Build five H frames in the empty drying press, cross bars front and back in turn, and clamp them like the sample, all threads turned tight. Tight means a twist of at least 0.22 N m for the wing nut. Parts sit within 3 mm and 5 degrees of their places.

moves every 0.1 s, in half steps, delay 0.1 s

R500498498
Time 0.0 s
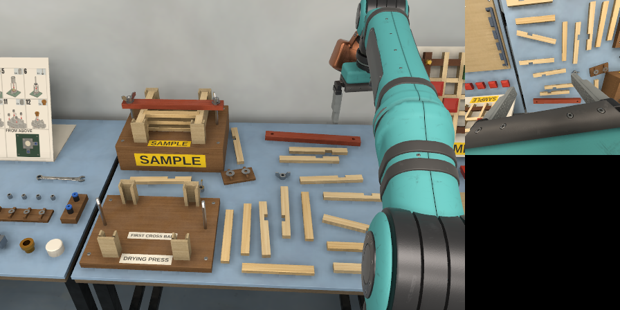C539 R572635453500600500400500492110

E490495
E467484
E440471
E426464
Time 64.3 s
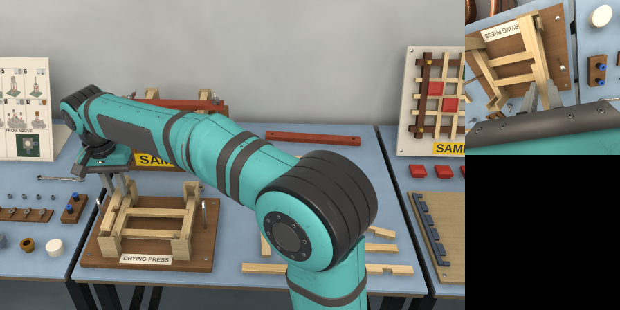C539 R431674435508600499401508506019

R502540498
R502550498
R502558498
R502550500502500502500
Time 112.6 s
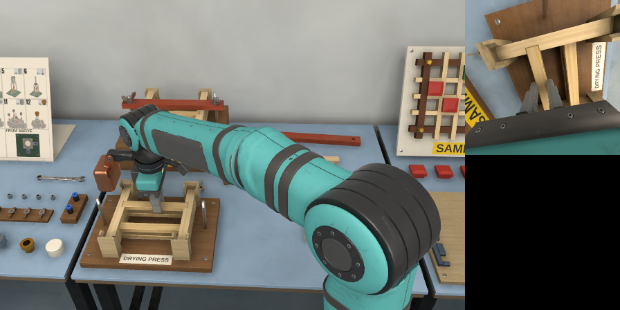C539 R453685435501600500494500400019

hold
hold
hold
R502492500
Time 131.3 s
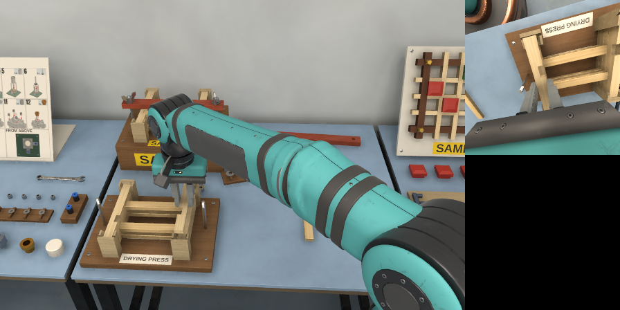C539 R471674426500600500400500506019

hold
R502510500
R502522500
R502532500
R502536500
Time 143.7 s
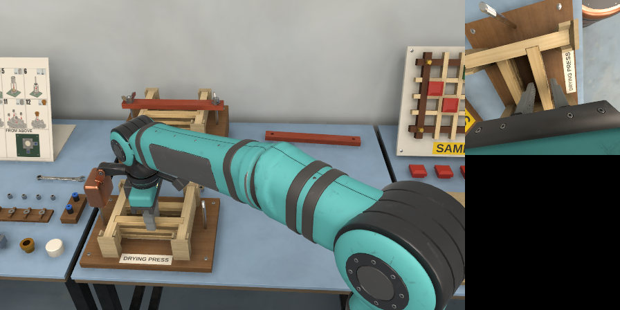C539 R453682420500600500494500400031

R512452507
R538434528
R575438556500502500500
R611456584
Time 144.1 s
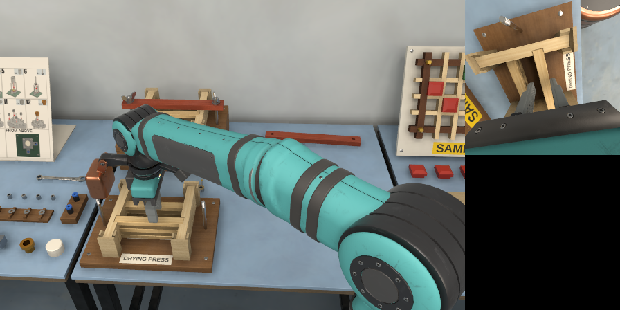C539 R455676422500600500494500400031

R634474603
R643488609500502498512
R648496613502502498500
R648502612502502498500
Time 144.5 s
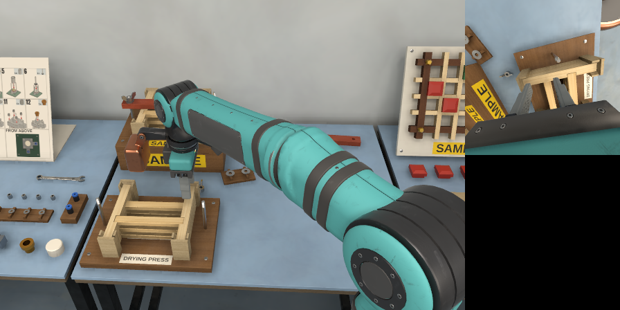C539 R475672438499600499493499400043

R648506614502504498500
R649510614
R649512613
R650512614502504500500
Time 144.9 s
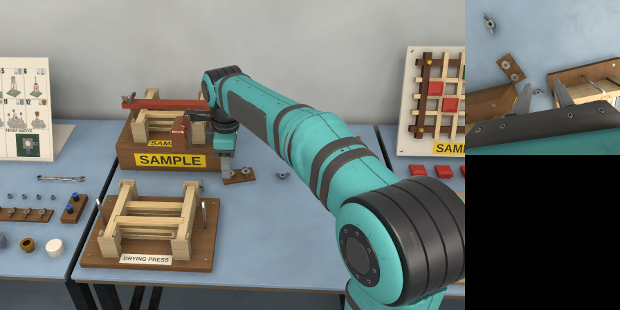C539 R498673456500600499491499400043

R648512614
R649514613
R648516614502502498500
R648518614500504498500
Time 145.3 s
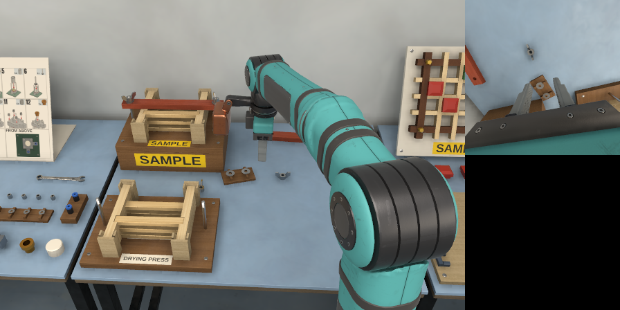C539 R521675474499600500490500401043

R648518613
R647520613
R648520612502502498500
R646520612502502498500
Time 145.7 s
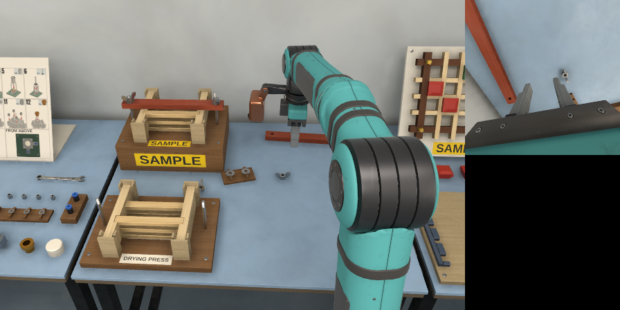C539 R544678492499600499488499401043

R644520610
R632520603502502498500
R614518588
R585512566
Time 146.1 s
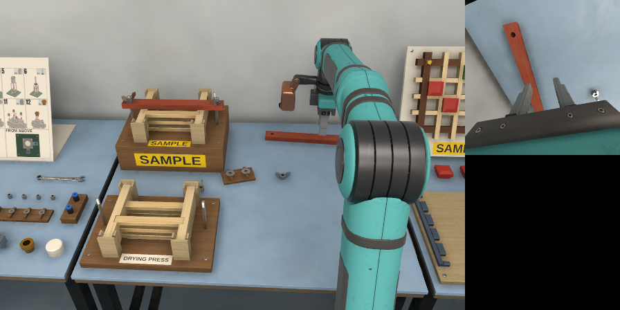C539 R566681509499600500487500401043

R549506538
R522502517
hold
hold
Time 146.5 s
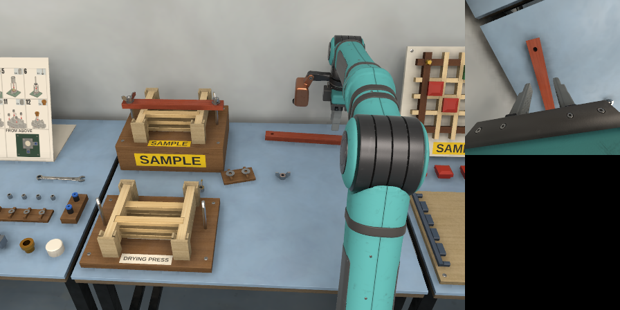C539 R574683515500600500487500401043

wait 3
R496496499
hold
R496496499
hold
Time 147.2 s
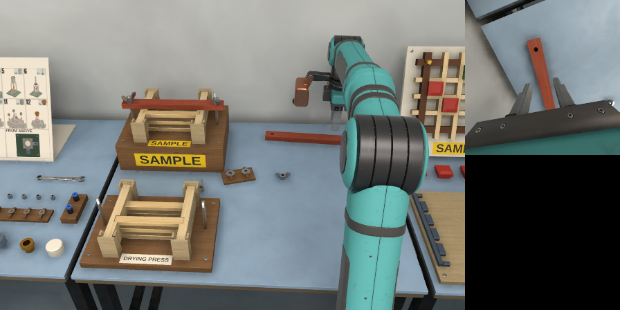C539 R574683516500600500487500401043

hold
R470518502
R442538506
R416556509
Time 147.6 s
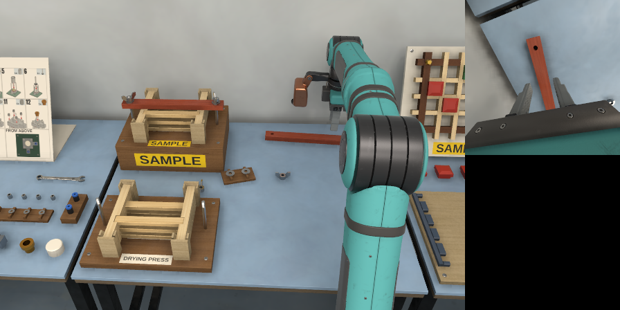C539 R573684516500600500487500401043

R412560510
R434554507
R462546503
R486536500
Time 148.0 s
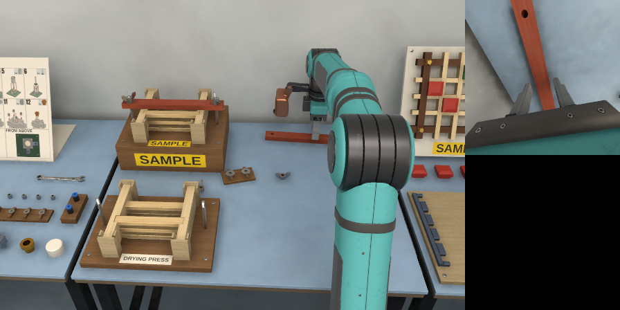C539 R560694518500600500487500401043

R496524499
R500514498
hold
hold
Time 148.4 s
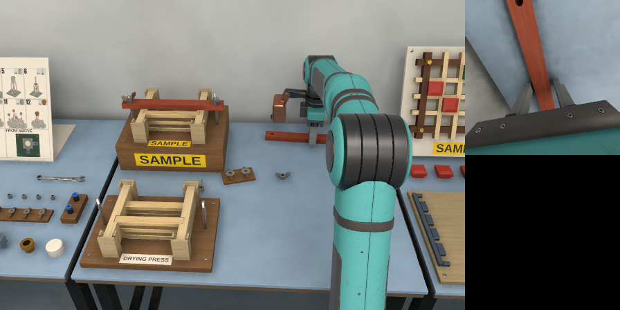C539 R559698518500600500487500401043

hold
hold
R500496498500500500478
hold
hold
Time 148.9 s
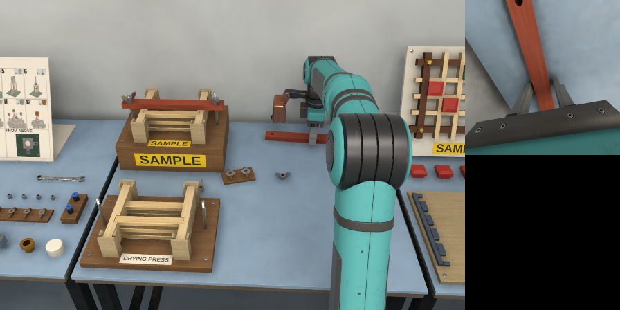C539 R559698518500600500487500401031

hold
R498480498
R498450498
R489412491
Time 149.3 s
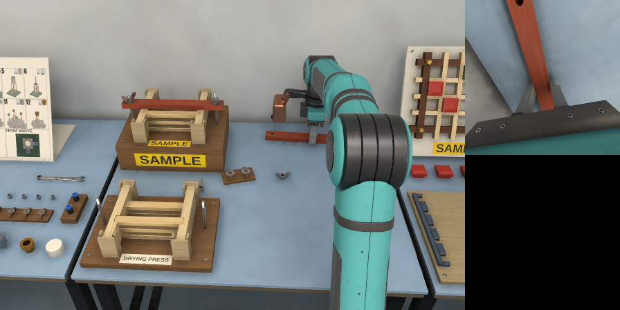C539 R559697518500600500487500401030

R475378479
R454362460
R432364440
R411378423500498500500
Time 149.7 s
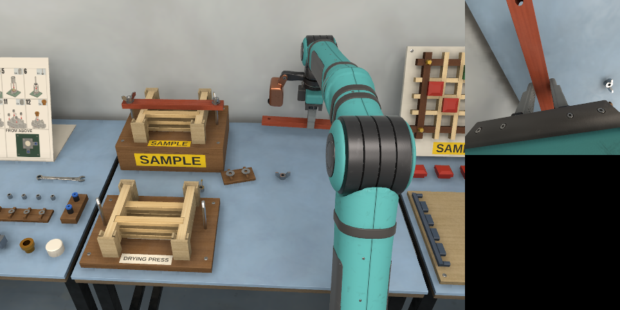C539 R555679514500600500487500401030

R393396411
R384414402
R376432397498498500500
R372446393498496500500
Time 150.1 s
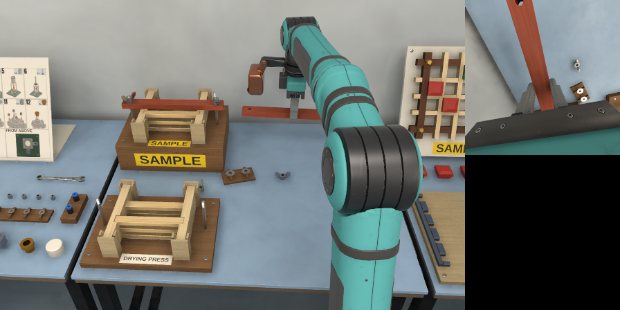C539 R539663501501600501488501401030

R370458389
R368466387
R367474386500498502500
R367480386500496502500
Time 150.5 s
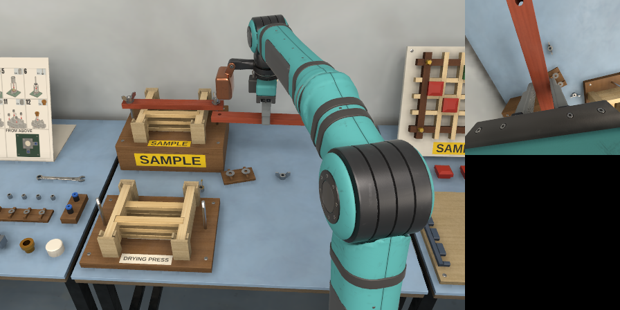C539 R518657484501600500489500401030

R365488386
R366494385
R367500386
R367506386498498502500
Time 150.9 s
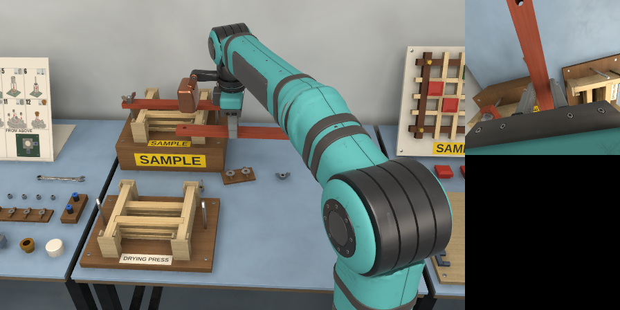C539 R497655466501600500491501400030

R367510388498496502500
R365516388
R366522387
R369530388500498502500
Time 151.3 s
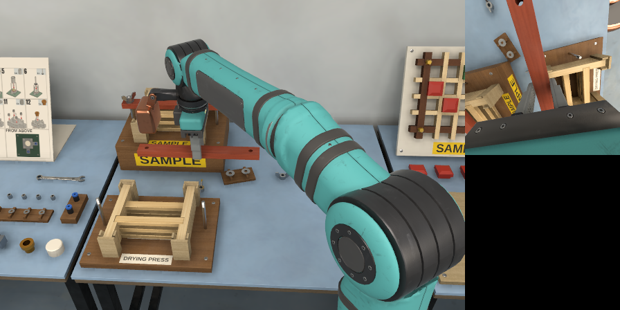C539 R476657449501600500492500400030

R374536391
R389546404
R411554424
R440550446
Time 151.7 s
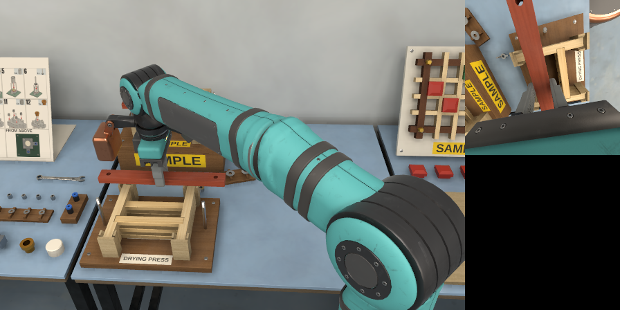C539 R456663432501600501493501400030

R468534470
hold
hold
R500498498500498500500
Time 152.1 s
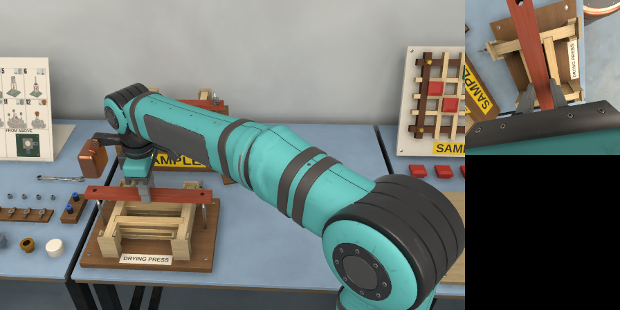C539 R451669427500600500493500400030

hold
hold
R502498498
R502502500
R502506500
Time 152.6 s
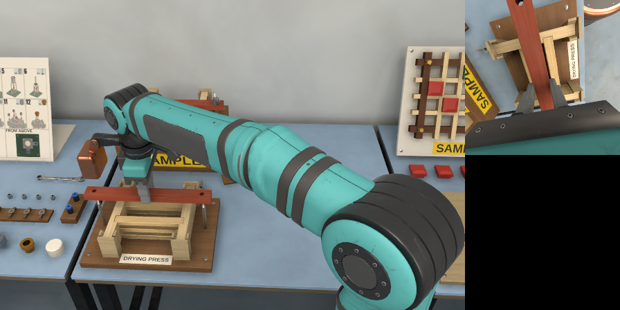C539 R450669427500600500494500400030

R502510500
R502512500
R502512498
R502512498
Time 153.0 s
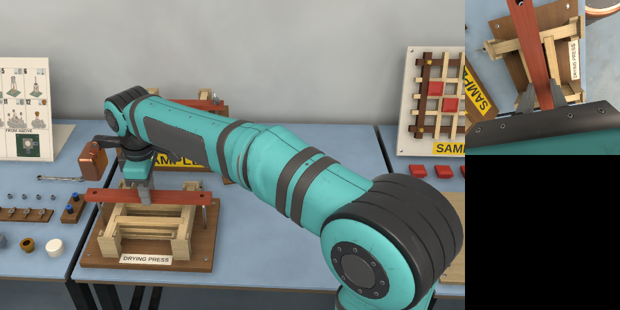C539 R450670427500600500494500400030

R502512498
R502514498
R502512498
R502512500
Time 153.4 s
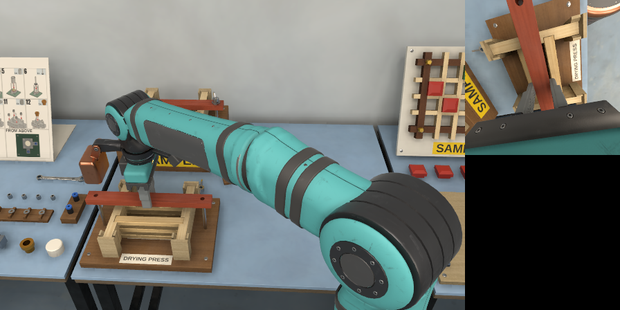C539 R450673427500600500494500400030

R502506502
R500504502
R500500498
R500500496
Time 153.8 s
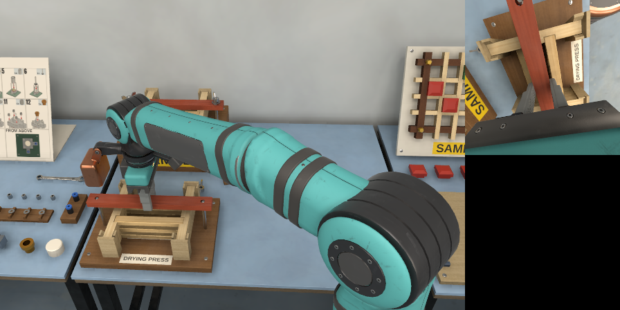C539 R450675428500600500494500400030

R502500494
hold
R504500498
hold
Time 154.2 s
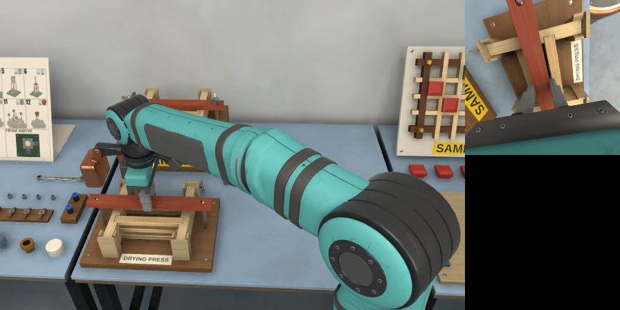C539 R450675427500600500494500400030

R502500504
hold
R498500500
R498498496
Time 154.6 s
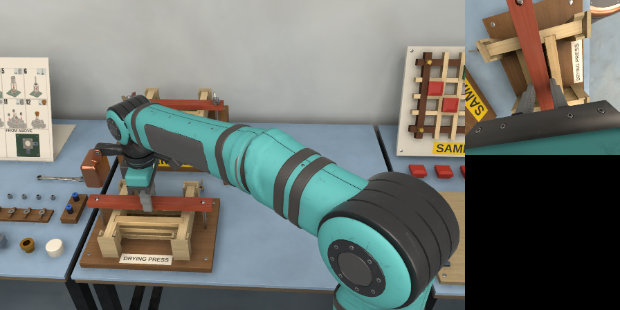C539 R450675428500600500494500400030

R500498494
R502500494
R502504496
R502508498
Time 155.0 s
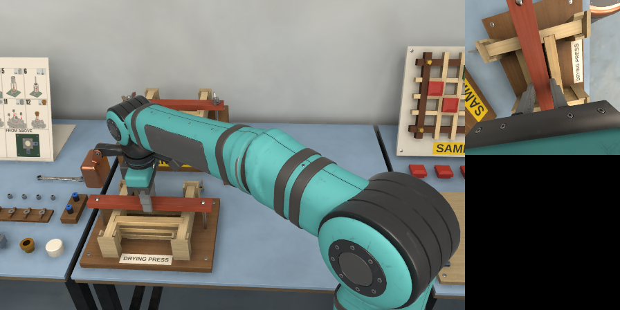C539 R450676427500600500494500400030

R502512500
R502514500
R502514500
R502510500
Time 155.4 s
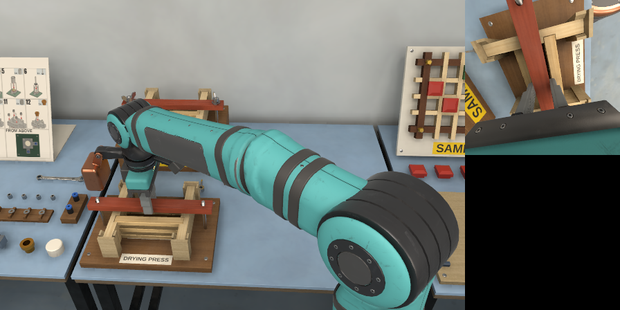C539 R450678427500600500494500400030

hold
hold
R502498498
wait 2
R502498498500500500512
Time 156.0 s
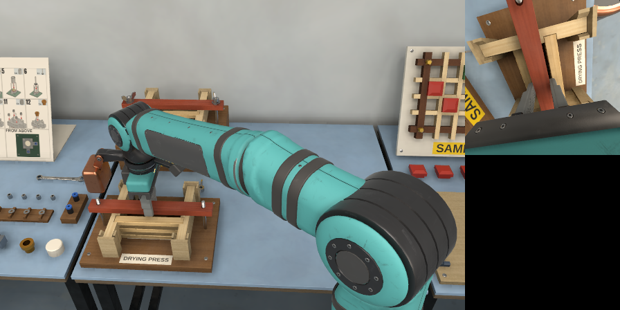C539 R450679427500600500494500400030

hold
hold
hold
R502482500500498500500
R502452500500494500500
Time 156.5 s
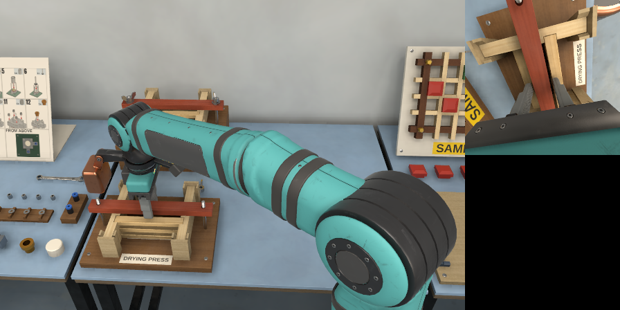C539 R450679427500600500494500400042

R517428515500480500500
R544416540500458500500
R572434572500432500500
R595466597500410500500
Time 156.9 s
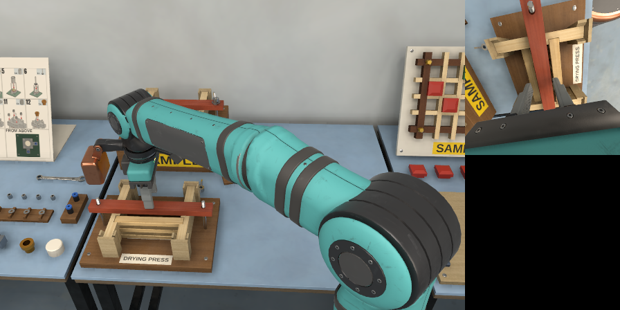C539 R452671429500600500503500400042

R607500609500396500490
R610524611500388500500
R610538610500382500500
R610550611501380498500
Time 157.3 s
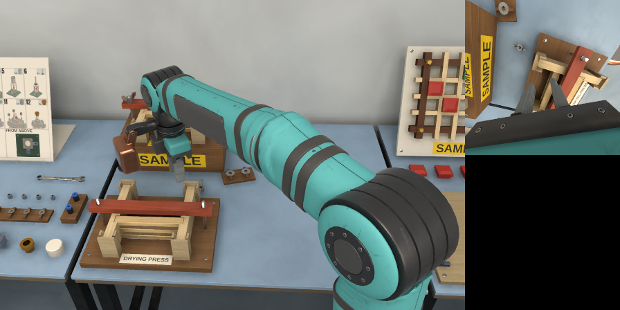C539 R468668445500600500553500415032

R610558609501384498500
R606562607502392499500
R598560598502408499500
R585554585502430499500
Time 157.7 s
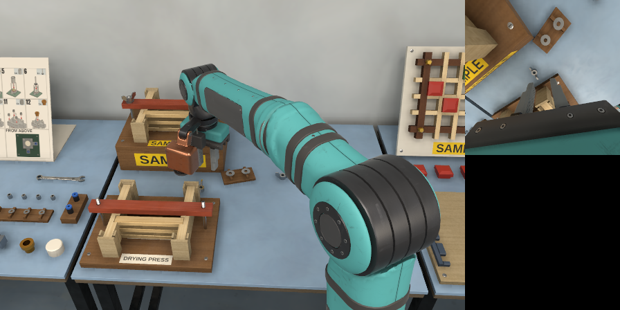C539 R484677463500600500593500463032

R566542564502452500500
R540526538
hold
hold
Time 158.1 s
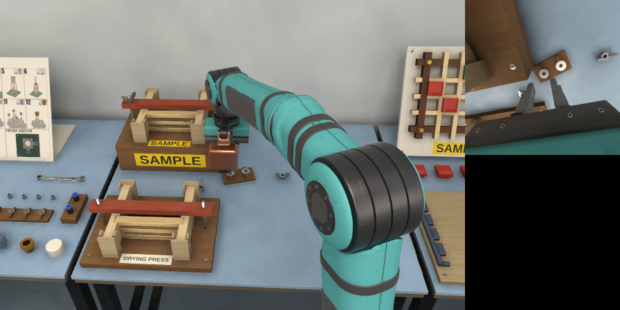C539 R496684475499600500600501495032

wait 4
R502498498
hold
hold
R502518500
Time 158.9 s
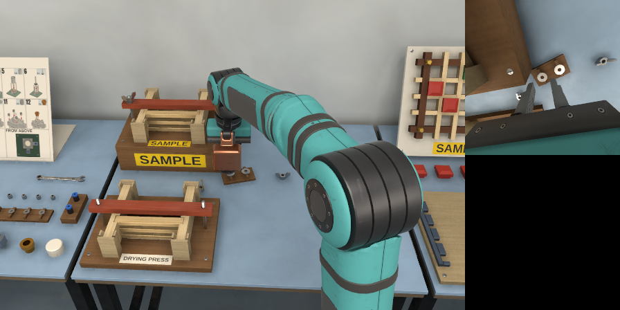C539 R497685475500600500600500496032

R502536500
R502550500
R500546498
R500536498
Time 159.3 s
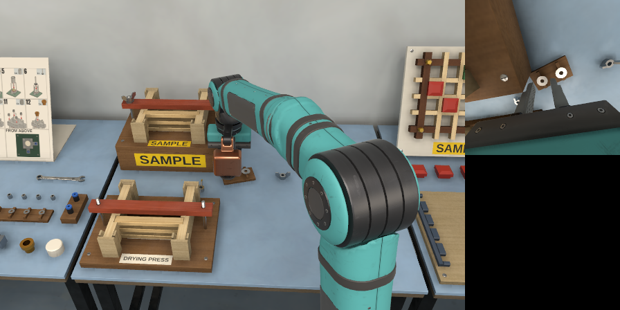C539 R497690476500600500600500496032

R500524498
hold
hold
R502500498
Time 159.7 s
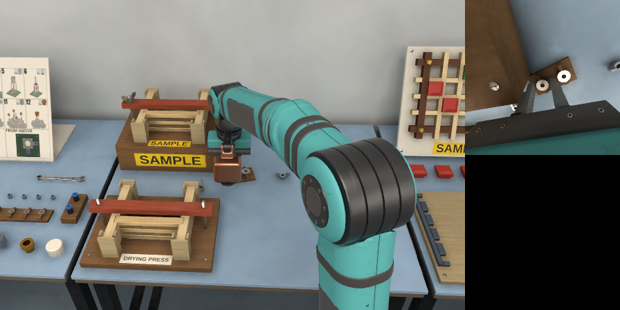C539 R496695476500600500600500496032

hold
hold
R502498498500500500484
hold
hold
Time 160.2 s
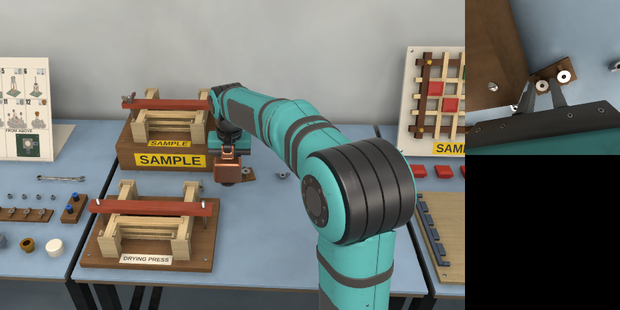C539 R497695475500600500600500496023

hold
R498482496
R490452492
R467426479500500500490
R432410459
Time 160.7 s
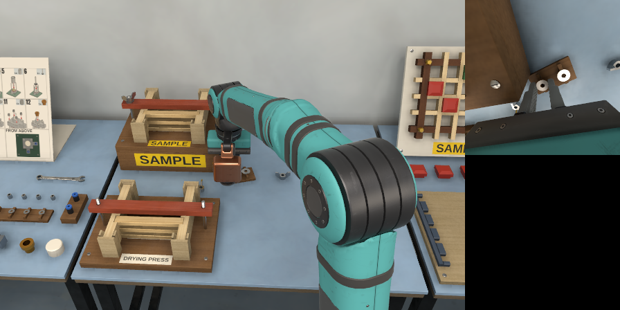C539 R496693475500600500600500496023

R400412438
R375422421
R362434413
R356442410
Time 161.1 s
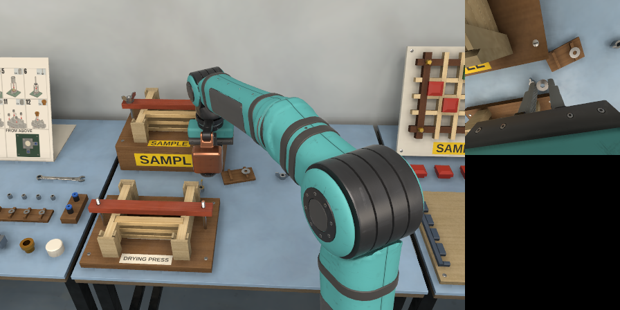C539 R483680467501600501600499496023

R354448410
R352454408
R350460408
R350464406
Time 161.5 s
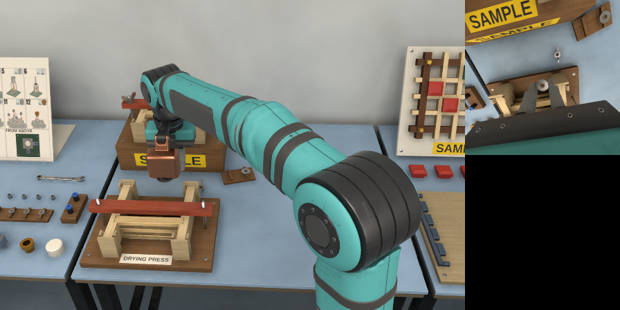C539 R460671454501600501600499496023

R350470406
R352476408498500502500
R366488415
R385502429
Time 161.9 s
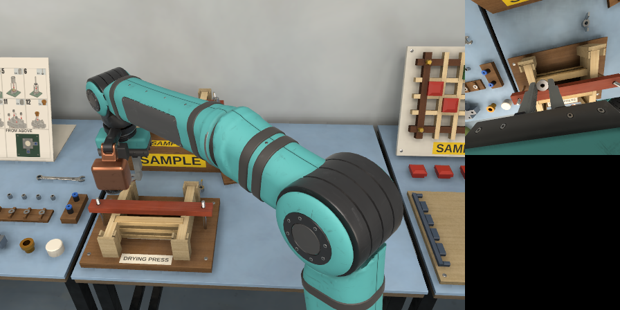C539 R436666439501600501600499496023

R418510447
R451508468
hold
hold
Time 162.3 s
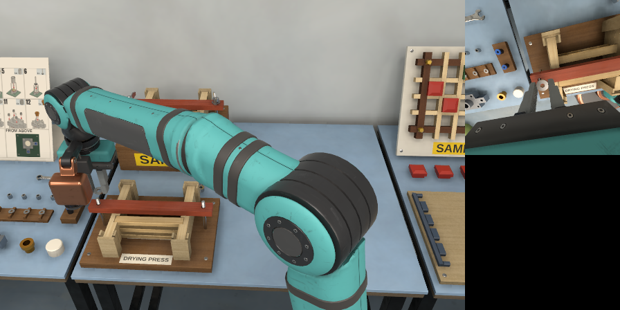C539 R421667430500600500600500496023

hold
hold
R502510498
R502522498
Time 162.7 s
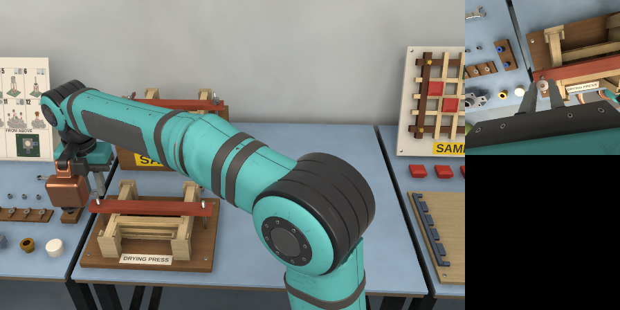C539 R420668429500600500600500496023

R502528498
R502526500
R502526500
R502528498
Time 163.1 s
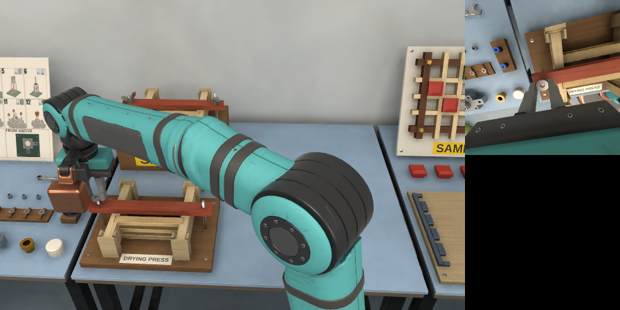C539 R420672429500600500600500496023

R502522498
hold
hold
hold
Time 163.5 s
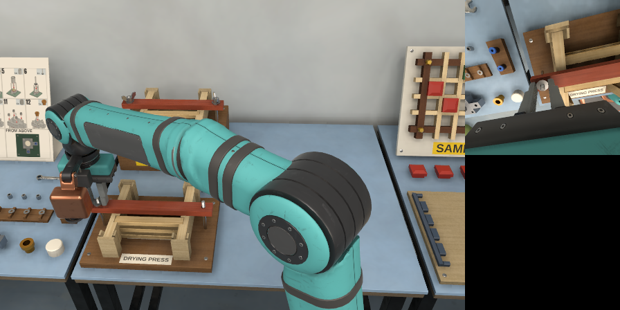C539 R420676429500600500600500496023

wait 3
R502496498
hold
hold
R504496498502502500513
hold
hold
R502496498500500500500
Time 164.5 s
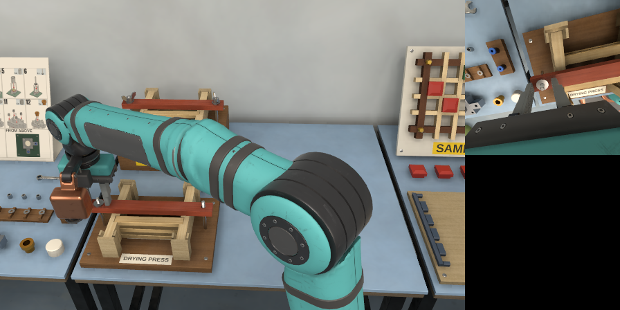C539 R420675429500600500600500495036

R504480500
R510450504
R535428516500502500500
R576424539500504500500
